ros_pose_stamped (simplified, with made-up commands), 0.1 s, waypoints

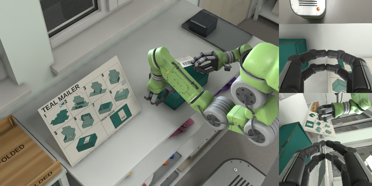R 461 -23 181, 45 89 -1, 16 -7 99, 0, tips 19 -5 146, 18 7 146, -18 5 146, -18 -8 146. L 455 231 150, -1 0 -100, 0 100 0, 0, tips 19 9 130, 18 -5 130, -18 -6 130, -18 7 130. Base. Camera -213 980 1370, 47 -45 -76, -69 -72 0
right_pose: {position: {x: 0.4610, y: -0.0226, z: 0.1805}, orientation: {x: 0.221, y: 0.675, z: 0.696, w: 0.103}}
right_gripper: {position: 0.0000}
right_thumb: {thumb_x: 0.0186, thumb_y: -0.0053, thumb_z: 0.1459}
right_index: {index_x: 0.0184, index_y: 0.0075, index_z: 0.1460}
right_middle: {middle_x: -0.0184, middle_y: 0.0053, middle_z: 0.1462}
right_ring: {ring_x: -0.0184, ring_y: -0.0076, ring_z: 0.1459}
left_pose: {position: {x: 0.4552, y: 0.2314, z: 0.1501}, orientation: {x: 0.001, y: -1.000, z: 0.001, w: 0.004}}
left_gripper: {position: 0.0000}
left_thumb: {thumb_x: 0.0186, thumb_y: 0.0085, thumb_z: 0.1301}
left_index: {index_x: 0.0184, index_y: -0.0046, index_z: 0.1303}
left_middle: {middle_x: -0.0184, middle_y: -0.0063, middle_z: 0.1300}
left_ring: {ring_x: -0.0184, ring_y: 0.0070, ring_z: 0.1299}
base: {forward: 0.0000, left: 0.0000, turn_left: 0.000}

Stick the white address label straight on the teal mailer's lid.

right_pose: {position: {x: 0.4324, y: -0.0033, z: 0.1825}, orientation: {x: 0.184, y: 0.682, z: 0.705, w: 0.061}}
right_thumb: {thumb_x: 0.0186, thumb_y: -0.0028, thumb_z: 0.1444}
right_index: {index_x: 0.0184, index_y: 0.0037, index_z: 0.1445}
right_middle: {middle_x: -0.0184, middle_y: 0.0018, middle_z: 0.1451}
right_ring: {ring_x: -0.0184, ring_y: -0.0042, ring_z: 0.1448}
left_pose: {position: {x: 0.4555, y: 0.2313, z: 0.1507}, orientation: {x: 0.001, y: -1.000, z: -0.001, w: 0.005}}
left_gripper: {position: 0.0005}
left_thumb: {thumb_x: 0.0186, thumb_y: 0.0063, thumb_z: 0.1296}
left_index: {index_x: 0.0184, index_y: -0.0025, index_z: 0.1292}
left_middle: {middle_x: -0.0184, middle_y: -0.0030, middle_z: 0.1289}
left_ring: {ring_x: -0.0184, ring_y: 0.0055, ring_z: 0.1291}
base: {forward: 0.0003, left: 0.0004, turn_left: -0.001}
